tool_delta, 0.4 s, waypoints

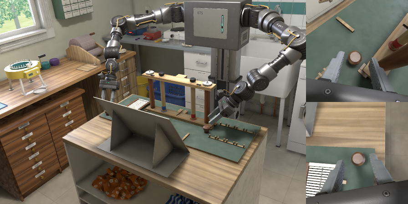R -324 732 1474, -20 83 -53, -94 0 35, 48. L 230 737 1207, -70 71 6, 9 0 100, 48. Base. Camera 826, -4 46 89, 100 8 0

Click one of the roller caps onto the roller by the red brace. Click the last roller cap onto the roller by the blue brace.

R481498555500500500500 L479499552499501500500 B500500500
